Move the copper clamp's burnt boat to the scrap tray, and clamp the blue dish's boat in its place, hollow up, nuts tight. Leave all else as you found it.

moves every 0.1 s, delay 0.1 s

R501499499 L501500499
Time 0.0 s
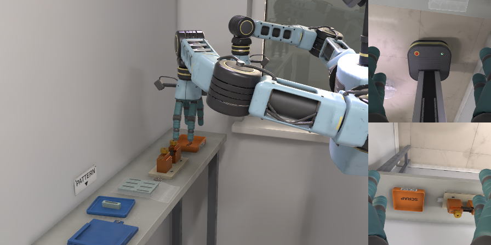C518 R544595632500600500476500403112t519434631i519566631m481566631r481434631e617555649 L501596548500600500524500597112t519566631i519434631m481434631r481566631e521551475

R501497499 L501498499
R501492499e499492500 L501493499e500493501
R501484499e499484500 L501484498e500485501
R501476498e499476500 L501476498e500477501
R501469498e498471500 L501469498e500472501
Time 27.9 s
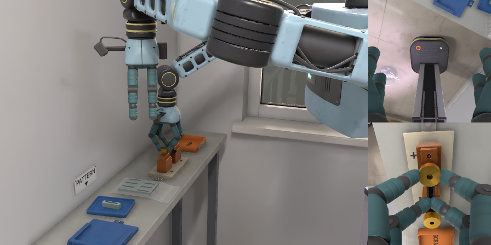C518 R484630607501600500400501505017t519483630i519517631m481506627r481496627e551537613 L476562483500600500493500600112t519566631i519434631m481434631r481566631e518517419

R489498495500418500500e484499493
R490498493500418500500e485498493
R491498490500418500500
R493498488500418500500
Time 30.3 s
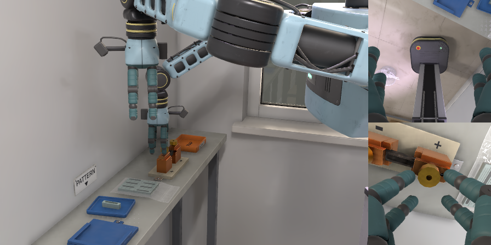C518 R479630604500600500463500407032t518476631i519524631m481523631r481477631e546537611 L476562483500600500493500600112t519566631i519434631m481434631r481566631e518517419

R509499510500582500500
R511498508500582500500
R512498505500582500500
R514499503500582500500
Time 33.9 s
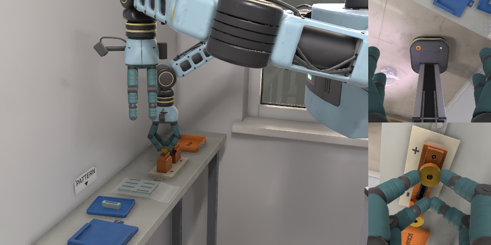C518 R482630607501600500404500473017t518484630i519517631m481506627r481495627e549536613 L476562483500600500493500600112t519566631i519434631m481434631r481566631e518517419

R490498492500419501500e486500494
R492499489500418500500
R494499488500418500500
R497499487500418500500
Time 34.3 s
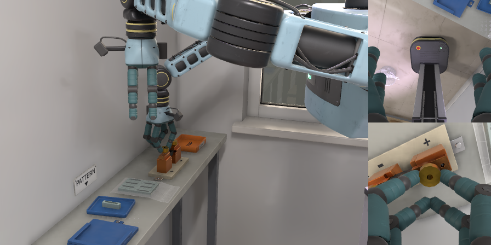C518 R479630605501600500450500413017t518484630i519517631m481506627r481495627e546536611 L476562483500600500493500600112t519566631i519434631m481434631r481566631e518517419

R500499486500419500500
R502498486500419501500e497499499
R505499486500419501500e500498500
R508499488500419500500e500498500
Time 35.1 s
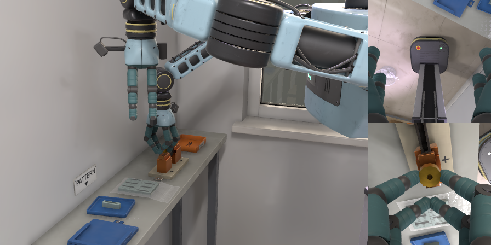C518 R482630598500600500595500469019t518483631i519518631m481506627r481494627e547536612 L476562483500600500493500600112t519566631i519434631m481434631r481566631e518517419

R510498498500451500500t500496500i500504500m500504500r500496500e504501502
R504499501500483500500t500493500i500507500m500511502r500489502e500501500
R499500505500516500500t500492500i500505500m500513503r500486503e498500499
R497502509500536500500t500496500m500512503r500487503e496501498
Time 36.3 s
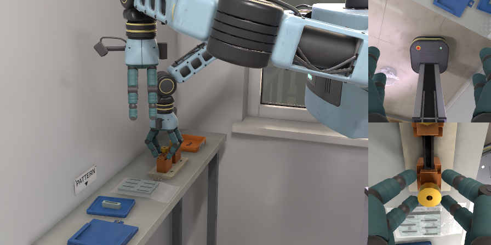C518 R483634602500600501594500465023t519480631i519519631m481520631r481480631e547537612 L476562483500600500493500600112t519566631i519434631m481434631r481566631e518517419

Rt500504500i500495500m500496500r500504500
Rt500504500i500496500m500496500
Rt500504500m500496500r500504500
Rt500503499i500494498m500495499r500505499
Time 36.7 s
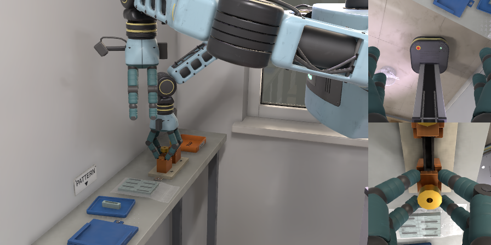C518 R483634602500600501594500465018t519483631i519517631m481517631r481483631e547537612 L476562483500600500493500600112t519566631i519434631m481434631r481566631e518517419

Rt500511495i500482492m500483493r500516493
Rt500518492i500471485m500473486r500526487
R502497499t500519491i500469483m500471484r500528485
R502494499
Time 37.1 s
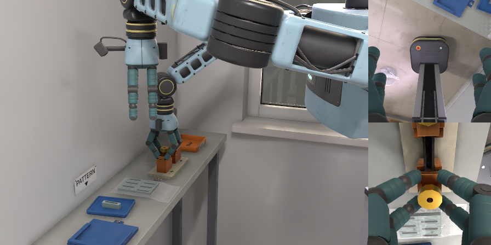C518 R483634602500600501594500465014t519485630i519515630m481515630r481485630e547537612 L476562483500600500493500600112t519566631i519434631m481434631r481566631e518517419

R502491499500498501500i500471484
R502489499500497501500
R502490499500501501500
R502494499500510500500
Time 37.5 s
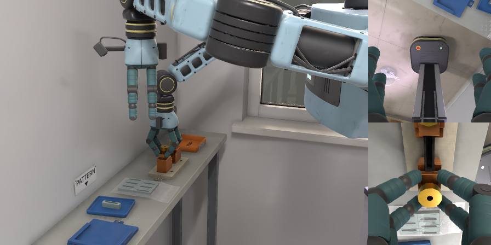C518 R483632602499600500594501466014t519485630i519515630m481515630r481485630e549537612 L476562483500600500493500600112t519566631i519434631m481434631r481566631e518517419

R501497499500532500500
R500498499500553500500
R500498499500568500500
R500498500500575500500
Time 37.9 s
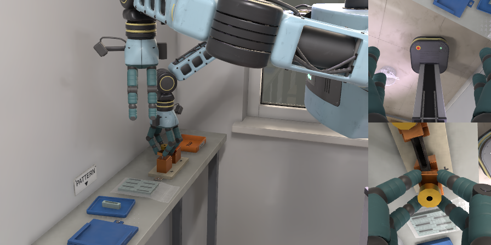C518 R483632602500600501563500422014t519485630i519515630m481515630r481485630e549537612 L476562483500600500493500600112t519566631i519434631m481434631r481566631e518517419

R500498500500578500500e495499498
R501499500500575500500
R501499500500558500500
R501499500500537500500
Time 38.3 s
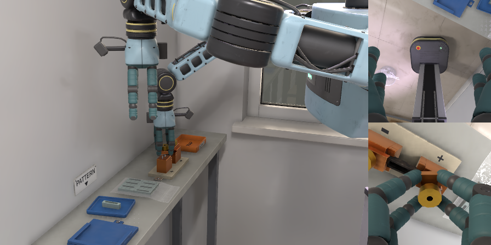C518 R483632602500600500498500400014t519485630i519515630m481515630r481485630e548537612 L476562483500600500493500600112t519566631i519434631m481434631r481566631e518517419

R501501499500518500500
R501502499
R501503499
R501503499t500514494i500477489m500479490r500521490
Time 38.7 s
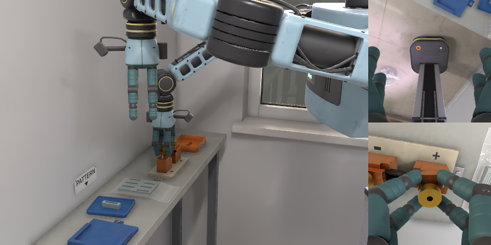C518 R483633602501600500482500402014t519485630i519515630m481515630r481485630e548537612 L476562483500600500493500600112t519566631i519434631m481434631r481566631e518517419

R501503499t500505498i500492497m500492497r500508497
R501502499t500499500i500501500m500501500r500499500
Rt500497500i500503500m500503500r500497500
Rt500495500i500505500m500505500r500495500
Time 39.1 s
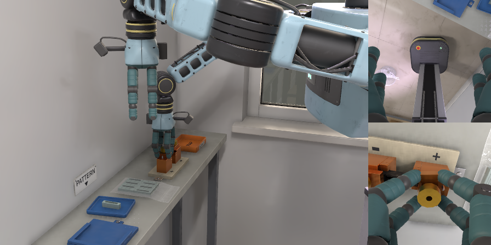C518 R483634602501600500482500402018t519483630i519517631m481517631r481483630e547537612 L476562483500600500493500600112t519566631i519434631m481434631r481566631e518517419

R502499499t500492500i500509500m500508500r500492500
Ri500507500
hold
hold
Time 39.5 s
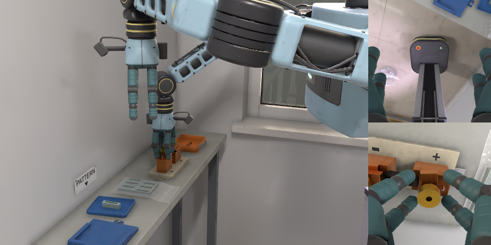C518 R483634602501600500482500402034t519475630i519525631m481525631r481475630e547537612 L476562483500600500493500600112t519566631i519434631m481434631r481566631e518517419

Rt500500501r500500501
Rr500500501
R502498498
hold
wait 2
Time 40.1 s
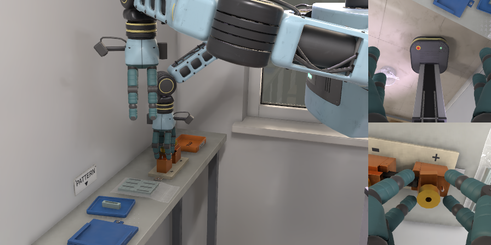C518 R483633602501600500482500402034t519475631i519525631m481525631r481475631e548537612 L476562483500600500493500600112t519566631i519434631m481434631r481566631e518517419

R501492499
R501484499
R501474500500502500500
R502467502500508500500
R504470508500526500500
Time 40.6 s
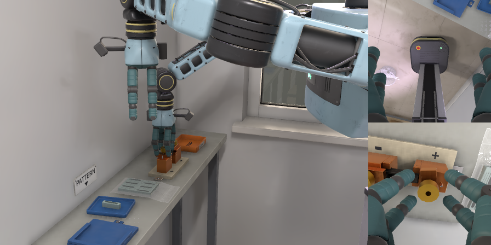C518 R483627602500600500480500402034t519475631i519525631m481525631r481475631e550536613 L476562483500600500493500600112t519566631i519434631m481434631r481566631e518517419

R505476514500545500500
R507486519500560500500
R508492520500567500500
R511496519500569500500
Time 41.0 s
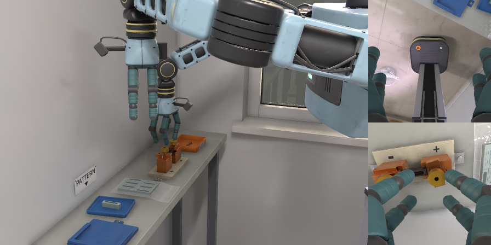C518 R485621606500600500439500421034t519475631i519525631m481525631r481475631e555535615 L476562483500600500493500600112t519566631i519434631m481434631r481566631e518517419

R512498517500570500500
R513499515500570500500
R513499513500570500500
R514499511500570500500
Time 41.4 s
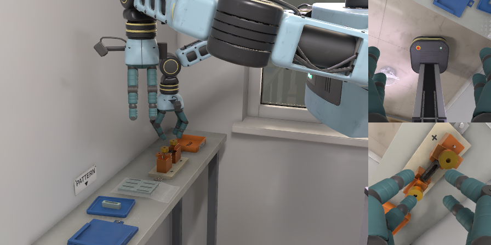C518 R489621613500600500400500495034t519475631i519525631m481525631r481475631e559536616 L476562483500600500493500600112t519566631i519434631m481434631r481566631e518517419

R514499509500571500500
R513498507501571500500
R512499506501571500500
R510499504500570500500
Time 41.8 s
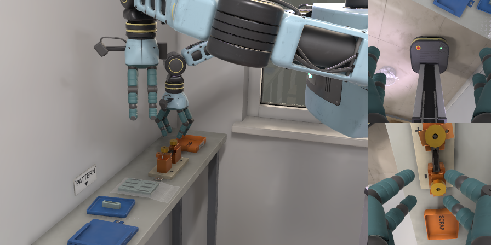C518 R493621615500600500425500566034t519475631i519525631m481525631r481475631e563535617 L476562483500600500493500600112t519566631i519434631m481434631r481566631e518517419

R508499502500570500500
R507499501500570500500
R504499500500570500500
R502499500500570500500
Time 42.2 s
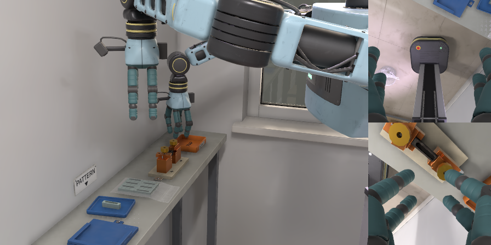C518 R494621616500600500482500598034t519475631i519525631m481525631r481475631e565535617 L476562483500600500493500600112t519566631i519434631m481434631r481566631e518517419

R500500501500570500500
R498502501500569500500
R497504502500564500500
R498503501500546500500
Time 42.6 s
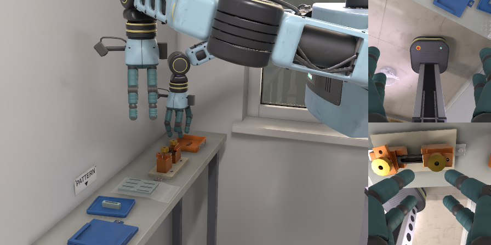C518 R494622617500600500562500578034t519475631i519525631m481525631r481475631e564535617 L476562483500600500493500600112t519566631i519434631m481434631r481566631e518517419

R499501500500526500500
hold
hold
R501499499501501500500
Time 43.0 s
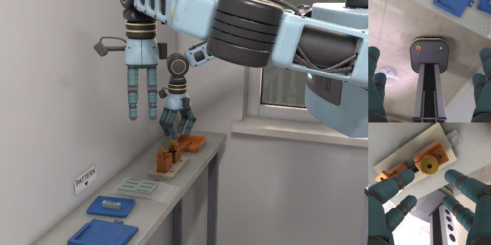C518 R493622617500600499578500562034t519475631i519525631m481525631r481475631e564536617 L476562483500600500493500600112t519566631i519434631m481434631r481566631e518517419

hold
hold
R501499499500500500500
R500504499500507500500
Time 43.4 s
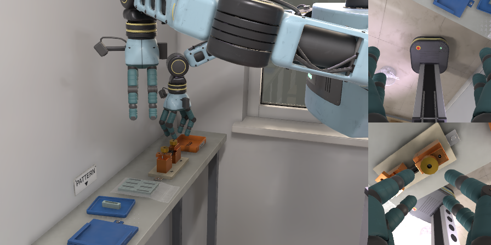C518 R493622617500600500579500562034t519475631i519525631m481525631r481475631e564536617 L476562483500600500493500600112t519566631i519434631m481434631r481566631e518517419

R499514498500519500500
R498521497500527500500
R497522496500528500500
R498517497500521500500t500511500i500489500m500489500r500511500
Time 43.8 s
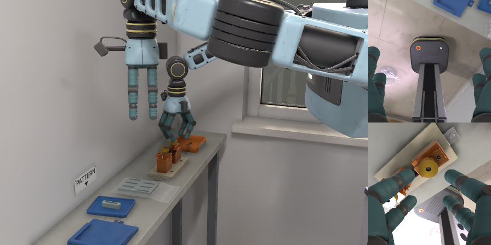C518 R492628617500600500591500542034t519475631i519525631m481525631r481475631e561537616 L476562483500600500493500600112t519566631i519434631m481434631r481566631e518517419

R499510498t500508498i500489498m500490498r500512497
R500505499500506501500t500504499i500497500m500497500r500504499
Rm500497501r500504500
Rt500499500
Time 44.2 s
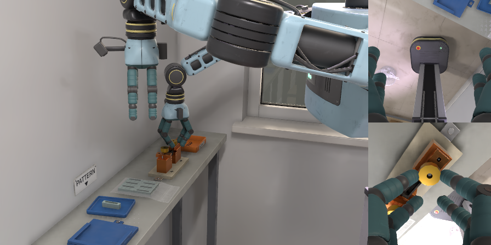C518 R492630616500600500595500532023t519480631i519520631m481518630r481483630e559538616 L476562483500600500493500600112t519566631i519434631m481434631r481566631e518517419

R501500499500500500500m500497501
Rt500509497i500486495m500487495r500512495
Rt500521491i500469485m500472484r500527484
R502499499500496500500t500529484i500458472m500463472r500537472
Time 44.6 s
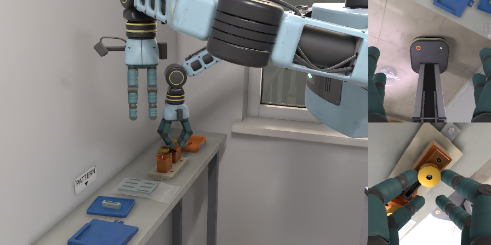C518 R492631616500600500595500532019t519482630i519518630m481506627r481495627e559538616 L476562483500600500493500600112t519566631i519434631m481434631r481566631e518517419

R505498501500475500500m500471478r500529478
R508498503500451500500t499528485i500459472m500471478
R510498506500431500500
R510498509500422501500
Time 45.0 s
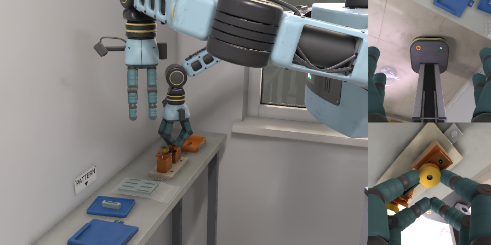C518 R493631617501600500581500559017t519483629i519517630m481505626r481496626e560538616 L476562483500600500493500600112t519566631i519434631m481434631r481566631e518517419

R508498511500419501500
R505498512500418501500
R502498512500418501500
R499498512500418500500
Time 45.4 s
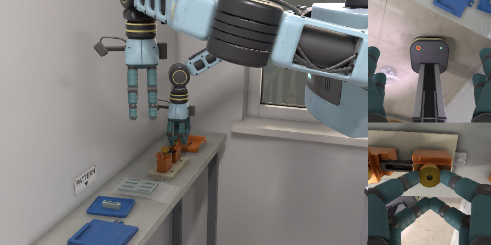C518 R495631621500600500496500600017t518483629i519517630m481505626r481496626e562537616 L476562483500600500493500600112t519566631i519434631m481434631r481566631e518517419

R496498511500418500500
R494498509500418500500
R491498507500418501500
R490498505500418501500e487502497
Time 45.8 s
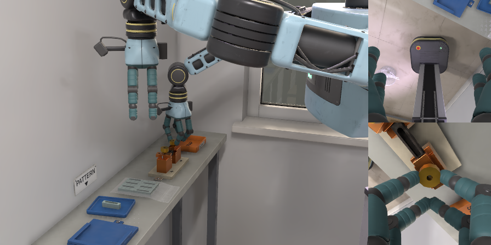C518 R493631624500600500427500568017t518483629i519517630m481505626r481496626e560538616 L476562483500600500493500600112t519566631i519434631m481434631r481566631e518517419

R489498502500418501500e486500497
R488498499500418500500
R488497496501417500500
R489497493501417500500
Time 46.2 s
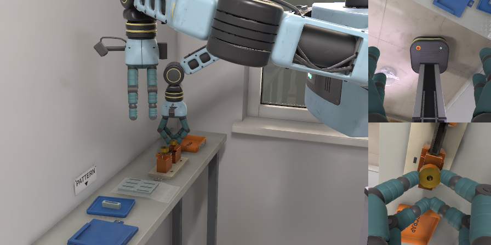C518 R490631626500600500401500485017t518483629i519517630m481505626r481496626e556538615 L476562483500600500493500600112t519566631i519434631m481434631r481566631e518517419

R491498491500418500500
R493498489500418500500
R495498487500418500500
R498498486500418500500t501527486i499459471
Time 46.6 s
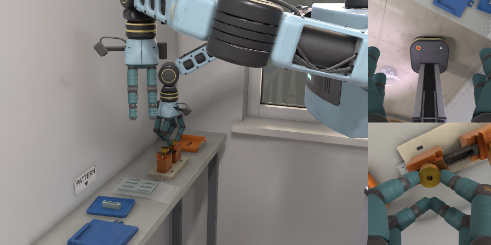C518 R486631623500600500460500408017t518483629i519517630m481505626r481496626e554539614 L476562483500600500493500600112t519566631i519434631m481434631r481566631e518517419

R501498485500418500500i499459471
R504498485500418500500i499459471
R507498486500418500500i499459471
R510498488500418500500t500521491i499467481m500477485r500522485
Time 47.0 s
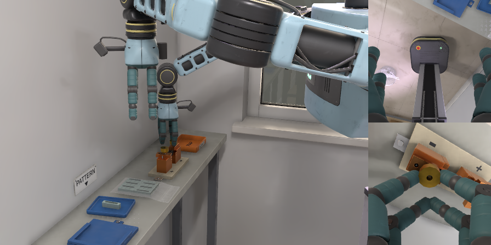C518 R486631619500600500536500407017t519483629i519517630m481505626r481496626e554540614 L476562483500600500493500600112t519566631i519434631m481434631r481566631e518517419

R512498490500418500500t500508498i500488496m500492496r500508496
R512498493500426500500t500499500i500501500m500501500r500499500
R506498497500468500500t500497499i500503500m500503500r500497500e501496501
R499498500500516500500t500496499i500504500m500504500r500496500
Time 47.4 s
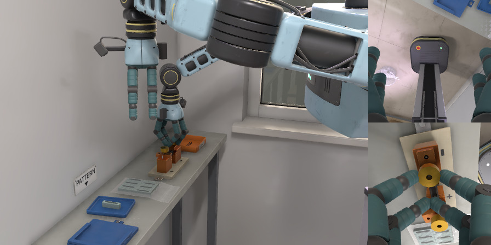C518 R489631616500600500594500466022t519481630i519518631m481507627r481494627e557539615 L476562483500600500493500600112t519566631i519434631m481434631r481566631e518517419

R493498504500555500500
R492499506500573500500t500499500
R493499509500580500500t500501501i500502500m500509502r500491502
R495499510500581500500t500500501m500511503r500488503
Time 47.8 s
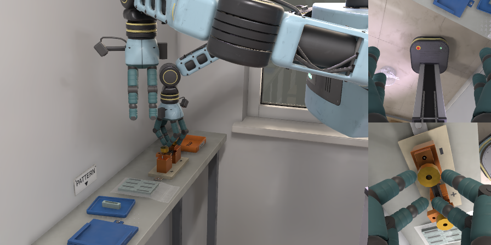C518 R487630618500600500565499424028t519478629i519522631m481510627r481490627e554539614 L476562483500600500493500600112t519566631i519434631m481434631r481566631e518517419

R497499512501582500500t500499501i500502500m500511503r500488503
R501499512501582500500t500498501r500492503
R504499512501582500500m500504502r500495502
R506499511500582500500m500503501e501497501
